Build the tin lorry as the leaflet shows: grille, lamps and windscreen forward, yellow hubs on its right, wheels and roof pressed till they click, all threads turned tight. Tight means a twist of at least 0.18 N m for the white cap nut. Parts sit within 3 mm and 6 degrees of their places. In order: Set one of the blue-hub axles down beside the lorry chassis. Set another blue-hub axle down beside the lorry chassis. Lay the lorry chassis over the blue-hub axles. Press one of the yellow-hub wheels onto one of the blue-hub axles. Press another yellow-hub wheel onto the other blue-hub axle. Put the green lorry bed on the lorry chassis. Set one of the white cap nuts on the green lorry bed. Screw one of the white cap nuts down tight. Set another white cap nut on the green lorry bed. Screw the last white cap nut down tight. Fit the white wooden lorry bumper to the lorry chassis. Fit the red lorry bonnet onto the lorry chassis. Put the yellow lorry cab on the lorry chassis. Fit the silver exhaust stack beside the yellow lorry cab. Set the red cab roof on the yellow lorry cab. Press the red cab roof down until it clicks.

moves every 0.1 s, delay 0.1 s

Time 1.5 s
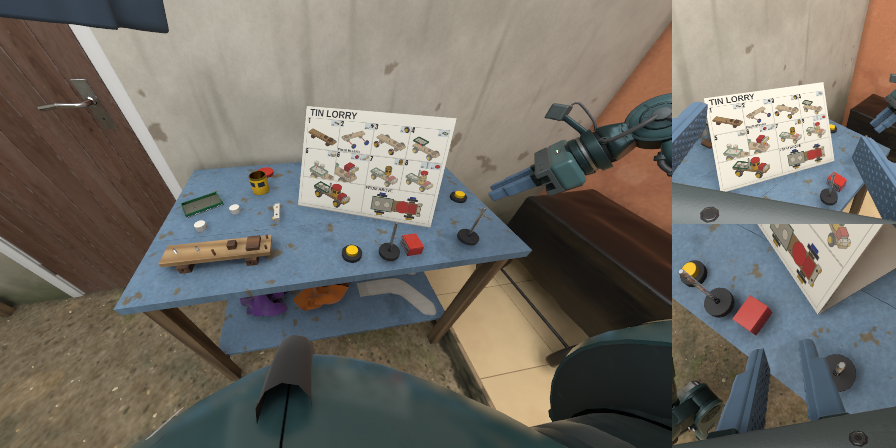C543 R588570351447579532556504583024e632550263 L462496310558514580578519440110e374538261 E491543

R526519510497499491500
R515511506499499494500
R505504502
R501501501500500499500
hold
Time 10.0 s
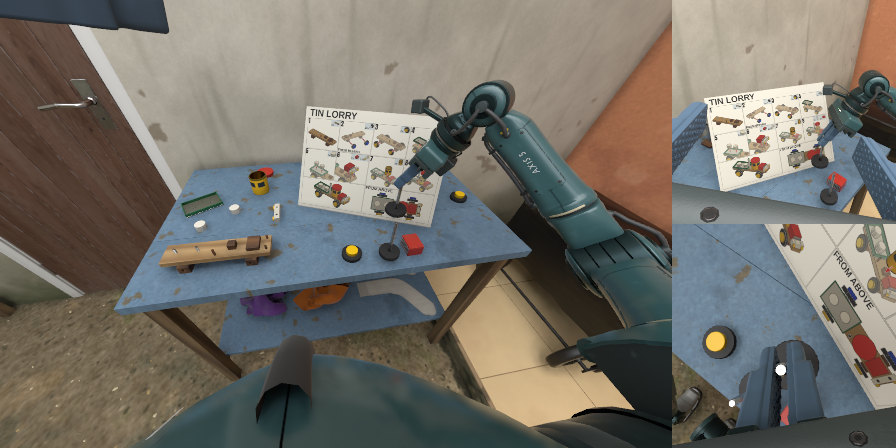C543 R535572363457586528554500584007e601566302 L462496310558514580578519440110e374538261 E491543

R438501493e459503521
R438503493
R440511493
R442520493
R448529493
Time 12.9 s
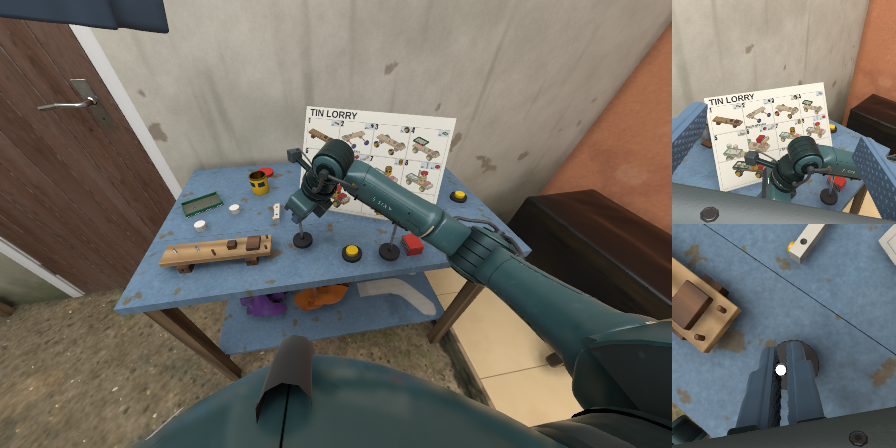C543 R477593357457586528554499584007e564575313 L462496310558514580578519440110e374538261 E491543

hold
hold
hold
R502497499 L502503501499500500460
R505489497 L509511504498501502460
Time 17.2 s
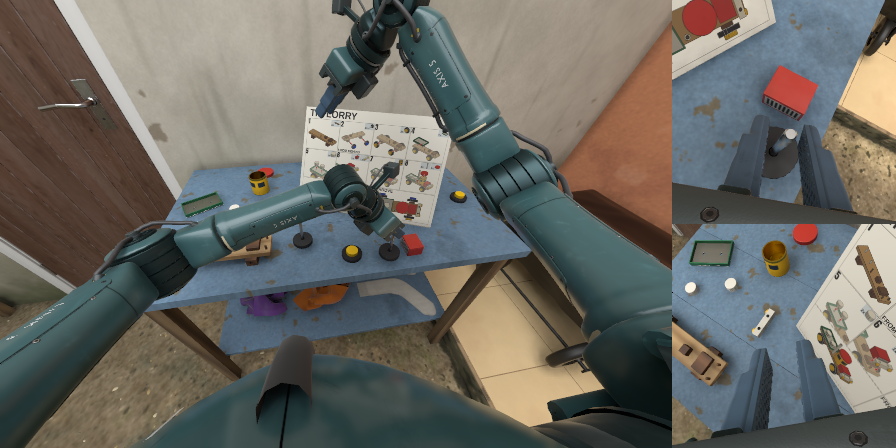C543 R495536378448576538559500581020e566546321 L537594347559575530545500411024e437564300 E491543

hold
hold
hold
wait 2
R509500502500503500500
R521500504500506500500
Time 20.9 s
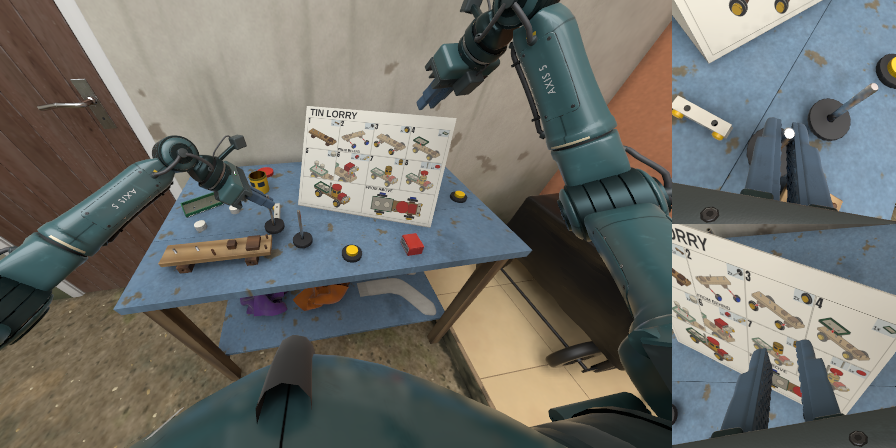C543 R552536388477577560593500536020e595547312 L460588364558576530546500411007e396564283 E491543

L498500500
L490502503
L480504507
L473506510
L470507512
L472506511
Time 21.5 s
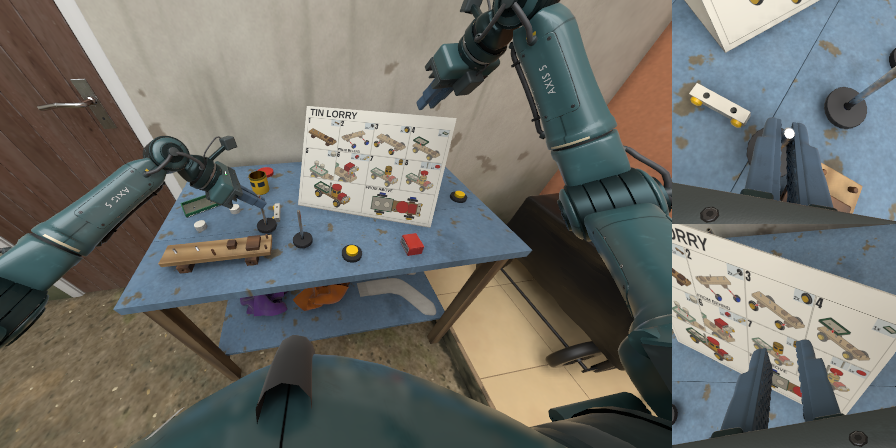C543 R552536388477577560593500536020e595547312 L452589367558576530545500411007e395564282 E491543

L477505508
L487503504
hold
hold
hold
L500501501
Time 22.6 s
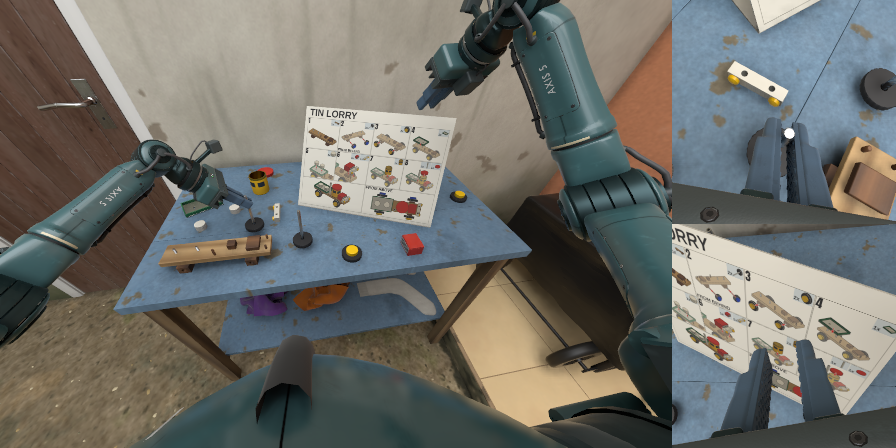C543 R552536388477577560593500536020e595547312 L443593371558575530546500411007e395563282 E491543

L500500500
hold
hold
hold
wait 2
L500500499500500500513
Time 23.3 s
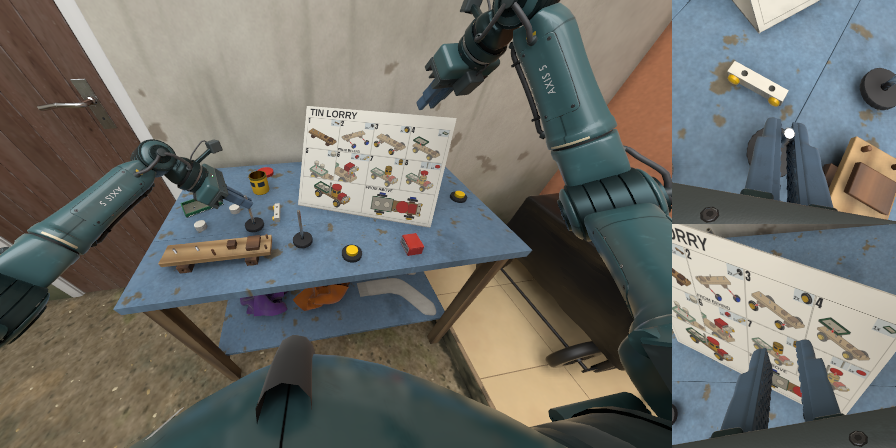C543 R552536388477577560593500536020e595547312 L443593371558575530546500411007e395563282 E491543

hold
L499500500
hold
L498497499
L493490497
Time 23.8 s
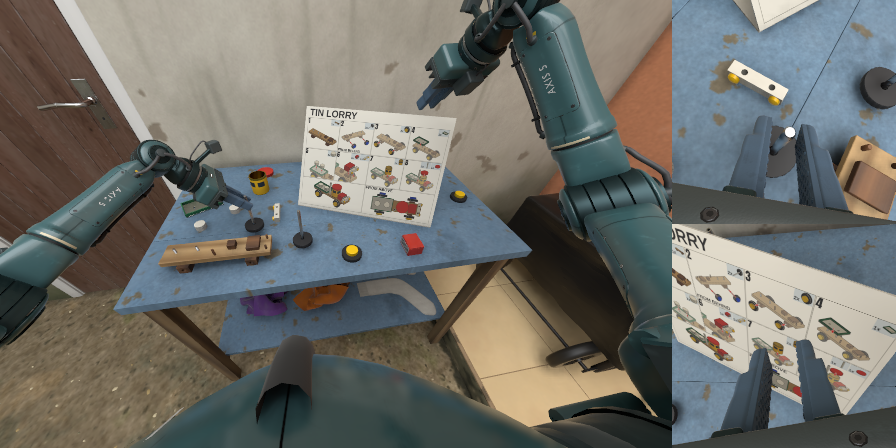C543 R552536388477577560593500536020e595547312 L442593371558575530546500411020e395563282 E491543

L488482494
L484476491500501500500
L483475489501503502516
L488484486504510508500
L495494484508518515500
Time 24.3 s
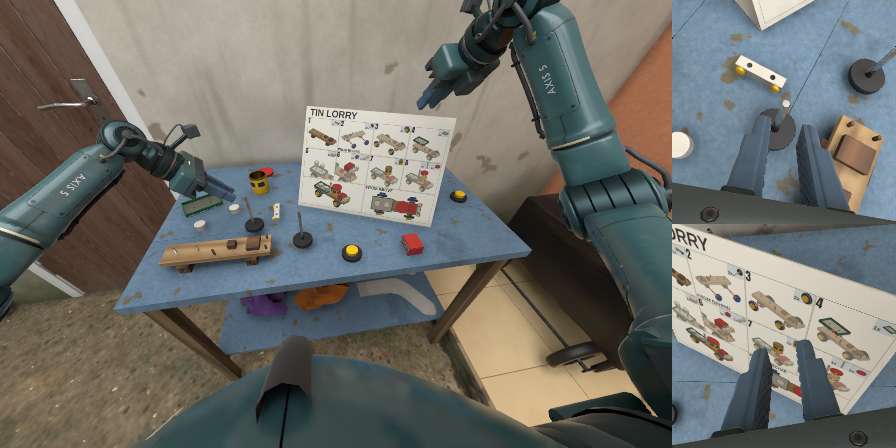C543 R552536388477577560593500536020e595547312 L435582366557577529543503410026e391559279 E491543

L499503482511524521500
L502507480512528524500
L502508479512530526500
L502507479513530526500
L502507480513530526500
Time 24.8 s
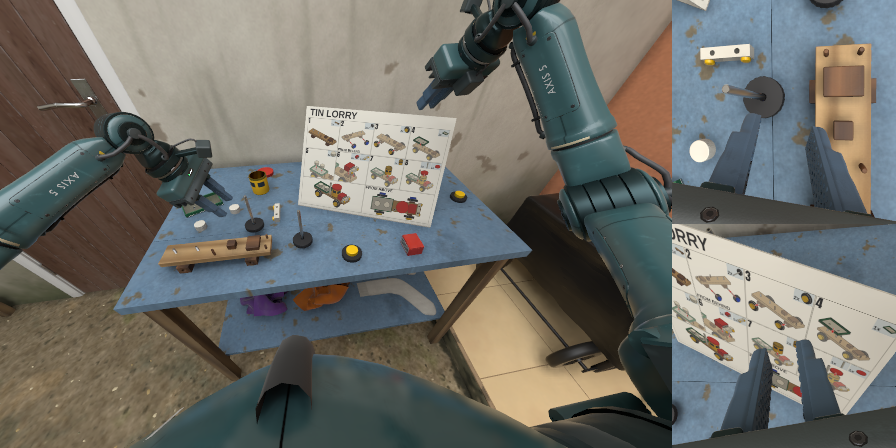C543 R552536388477577560593500536020e595547312 L435585356533591525486531406036e387555277 E491543

L501506481513530526500
L502506481513530525500
L502506482513530525500
L503505483513530526500
L504504483512529525500
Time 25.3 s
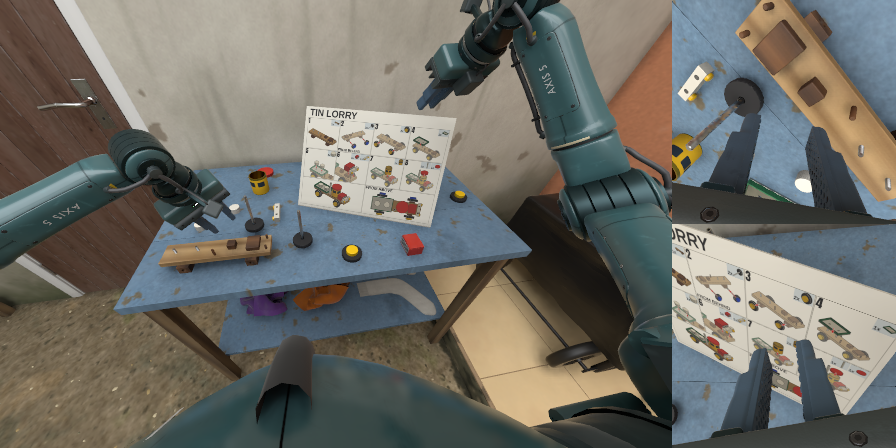C543 R552536388477577560593500536020e595547312 L436588345504592538424528442036e383553273 E491543

L503504484511527523500
L503503487510523519500
L502502491507516514500
L502502494504510509500
L501501497502505504500
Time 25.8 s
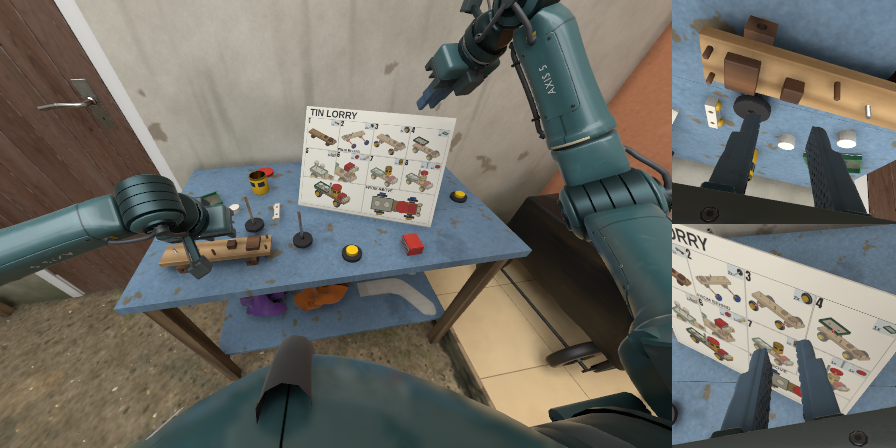C543 R552536388477577560593500536020e595547312 L438589338492583556402502483036e379551268 E491543

hold
hold
L498507504
L496515508
L495519510
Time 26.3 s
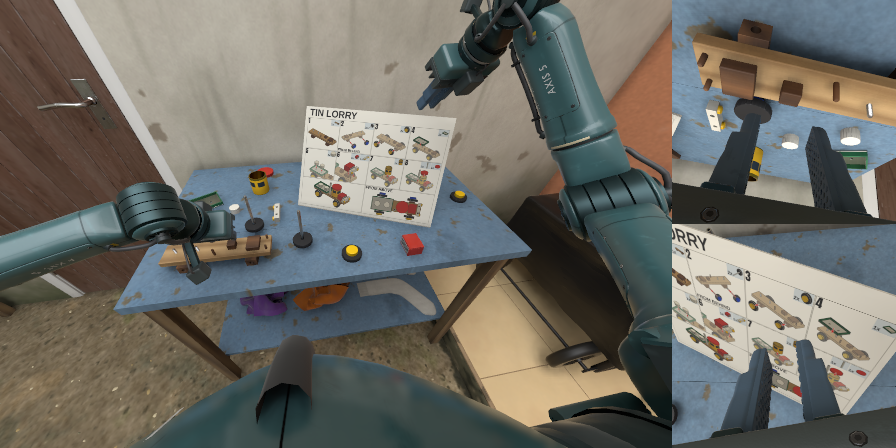C543 R552536388477577560593500536020e595547312 L437592339492582557401500485036e379552267 E491543

L495520511
L497519511
L498518510
L499516508
L499512507
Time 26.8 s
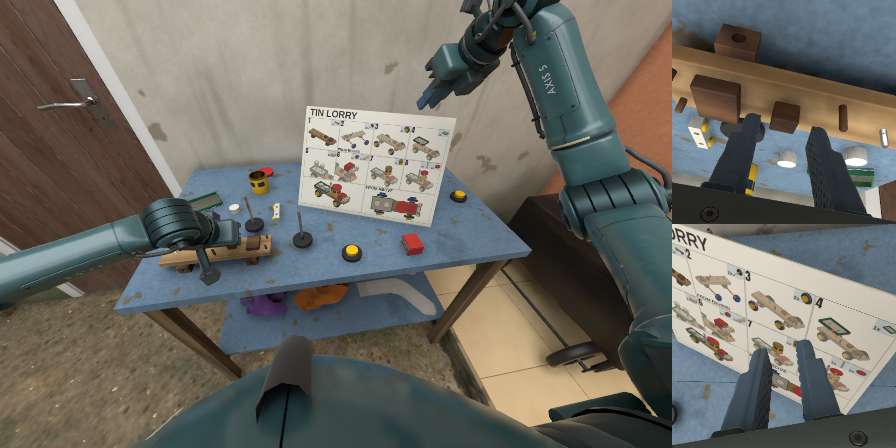C543 R552536388477577560593500536020e595547312 L435602345491582557401500485036e380556268 E491543

L499507504
hold
hold
L500500500500500499464
hold
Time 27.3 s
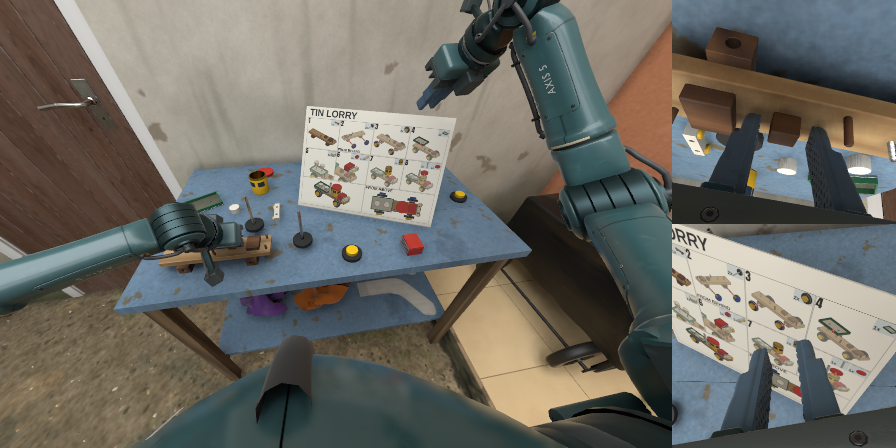C543 R552536388477577560593500536020e595547312 L435605346492582557401500485035e381558268 E491543

hold
hold
hold
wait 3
R495509493499498500526 L500488500
R488519485499496499500 L500475500500499499500
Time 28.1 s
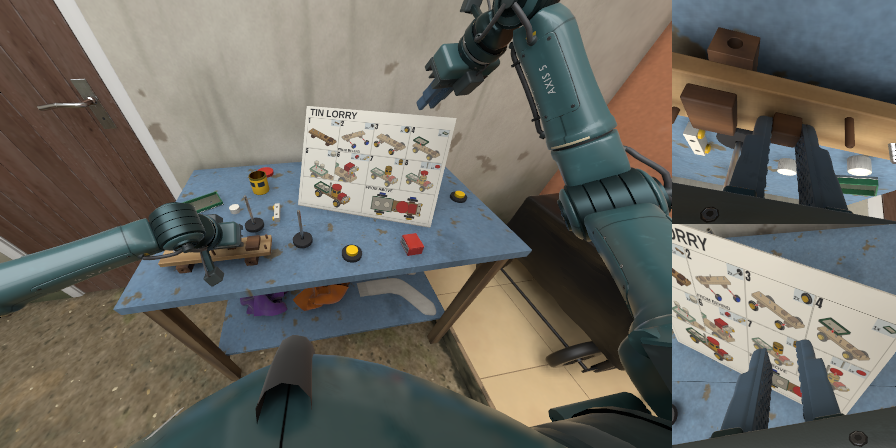C543 R552536388477577560593500536020e595547312 L435605346492582557401501485019e381558268 E491543

R481530476498494499500 L502468501499494494500
R475539469497492498500 L502467501498487488500
R473545465497491498500 L503469501497481482500
R473546463497490498500 L504470501497477477500
R472546463497490498500 L504471502497476475500
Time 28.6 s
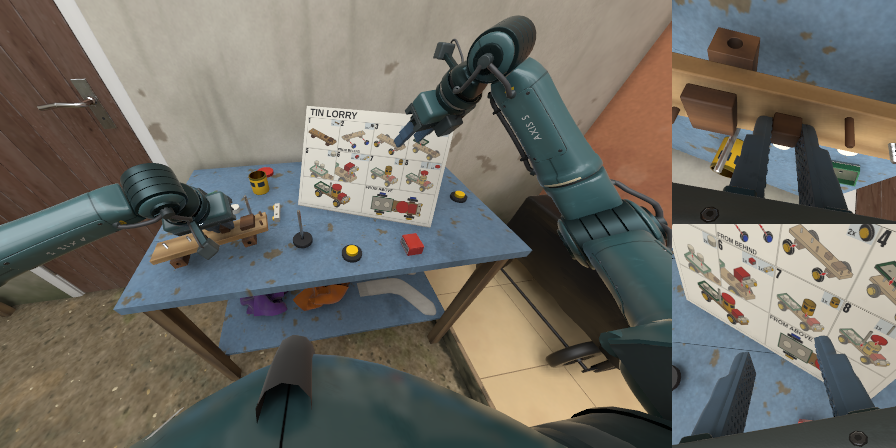C543 R541554374472579554588499547046e600559306 L436589346497585553407518467019e381553270 E491543

R472546464496490498500 L503471502497475475500
R472545464496490499500 L504471502498475475500
R472545463496491499500 L504471503498475475500
R473544464497491498500e495524489 L505473504497476475500
R475541467497491498500 L507475506497476475500
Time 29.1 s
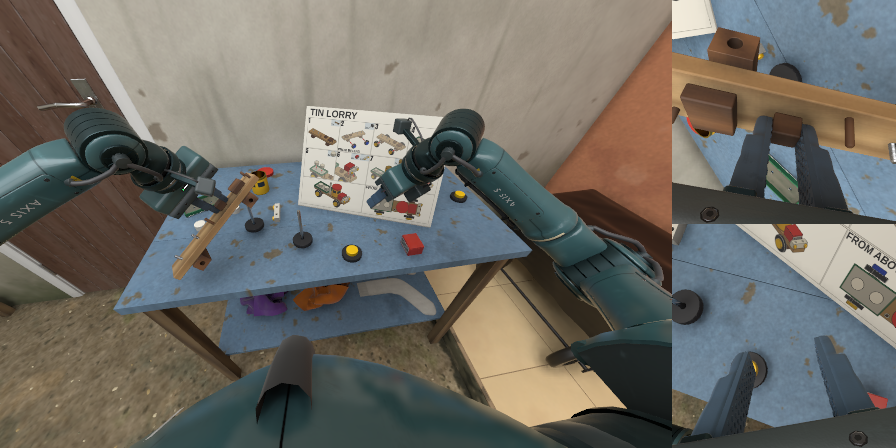C543 R525579354466583543578499562046e601571299 L438573347514585551451551429019e380551270 E491543

R481532474498493499500 L509478509497475475500
R487522482498495499500 L511482512497475474500
R493511492 L514488515497475474500
R498503498 L515493518497475475500
L517496521497476475500
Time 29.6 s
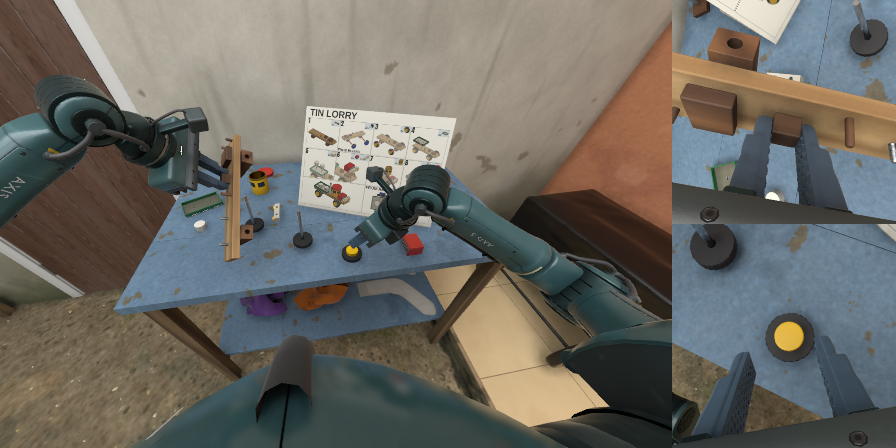C543 R516595342464586537571500571046e599579296 L444562353529577557517555418019e383553272 E491543

L518498522497475475500
L516504520497475474500
L513509517498475474500
L508515512498476475500
L506519508497478476500
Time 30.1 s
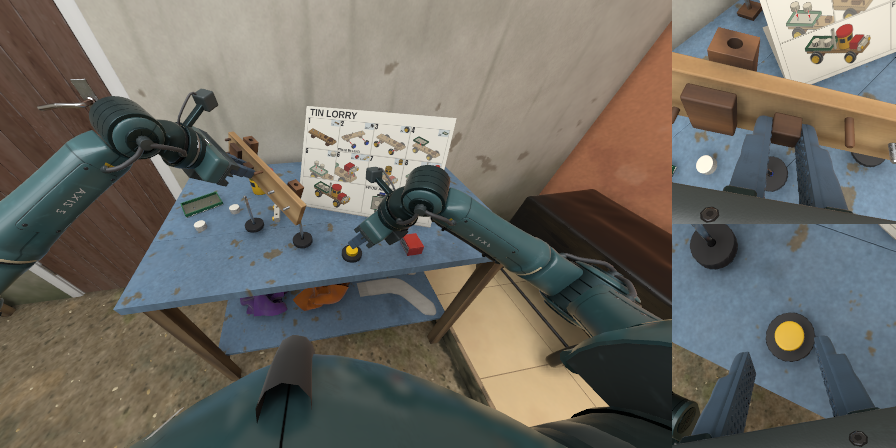C543 R516595342464586536571500571046e599579296 L452564364533565569574528439019e389561277 E491543

L503518505497482481500
L502512503499487487500
L502506501500494493500
hold
hold
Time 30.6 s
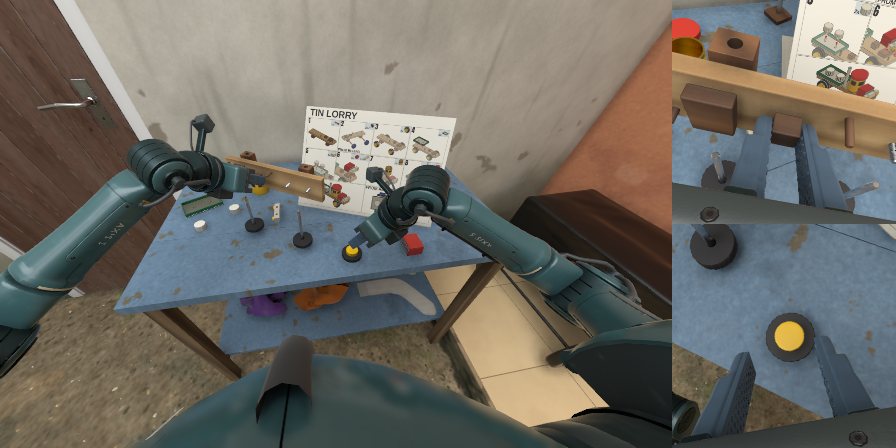C543 R516595342464586536571500571046e599579296 L454571367530557576593500463019e392571275 E491543

L499499500
L498499499
L495500495499499499500
L492502489498499497500
L488502484498499496500
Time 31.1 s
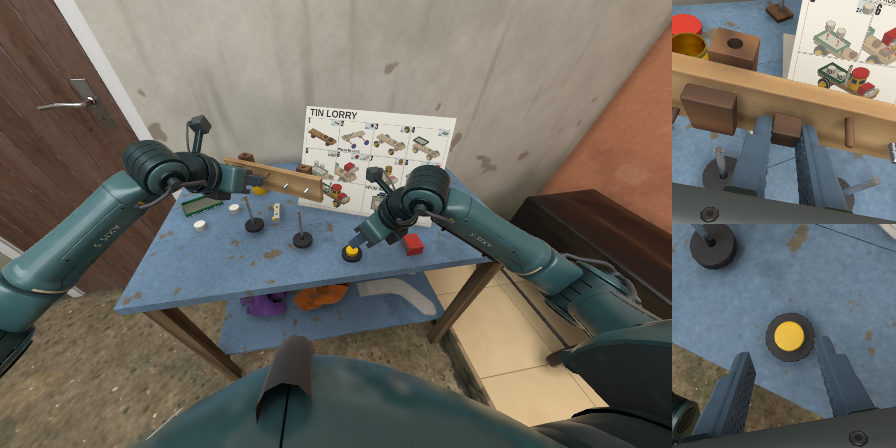C543 R516595342464586536571500571046e599579296 L453572366530558576593499464019e392571274 E491543

L486503483498499496500
L490505487498500497500
L495507493
L498504498
hold
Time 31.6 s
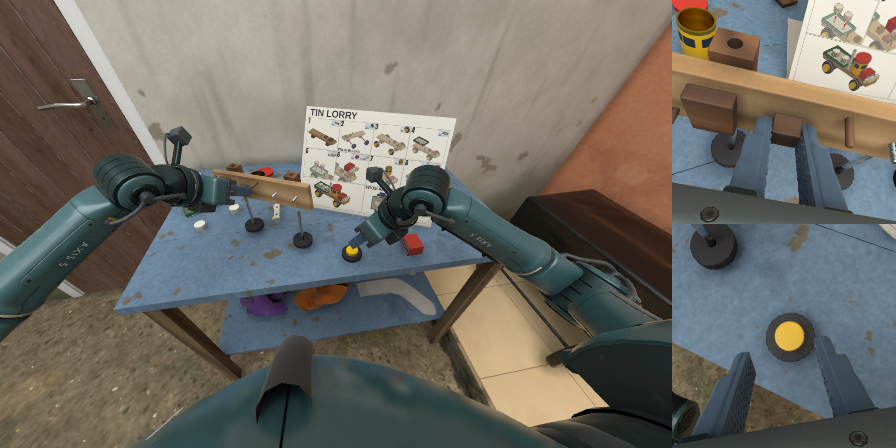C543 R516595342464586536571500571046e599579296 L448574359533559574593493464019e386572266 E491543

hold
L500501500
L500503499500499499500
L500505499
L500505500
L500505500
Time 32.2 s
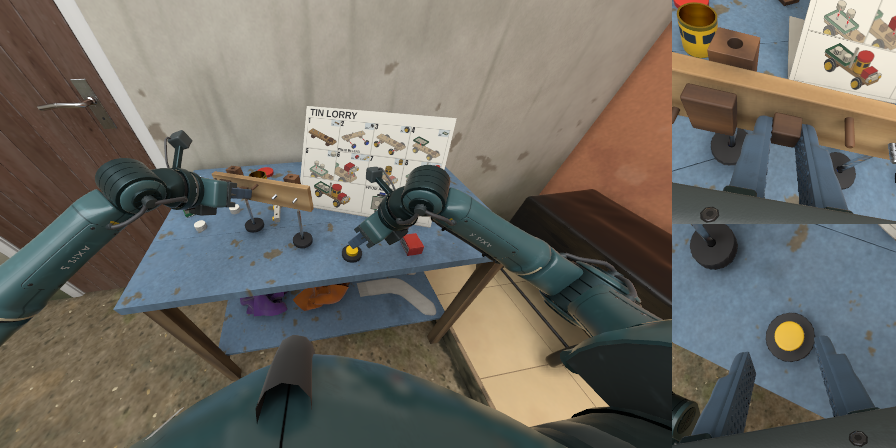C543 R516595342464586536571500571046e599579296 L448576359533559574593493465019e386573265 E491543

L500505500
L500505500
L500504500501500501500
L500502500
L500501500501500501500
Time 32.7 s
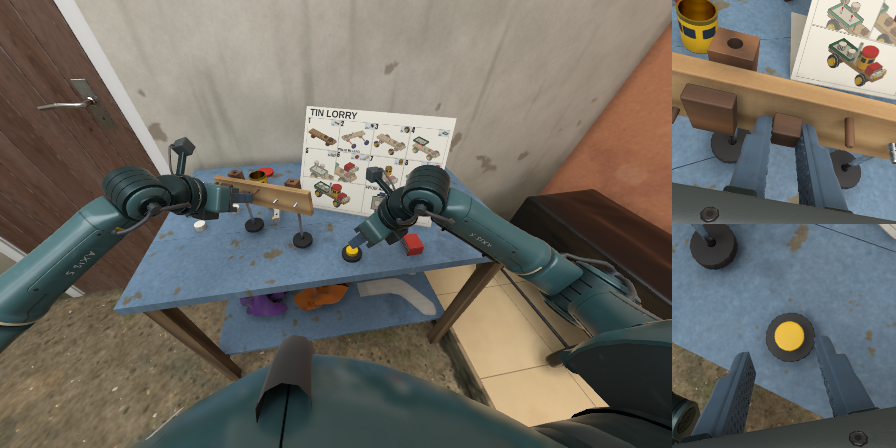C543 R516595342464586536571500571046e599579296 L447579359532558575593494465019e386574264 E491543

L500502500501500502500
L501503499
L501502499501500501500
L500501500
hold
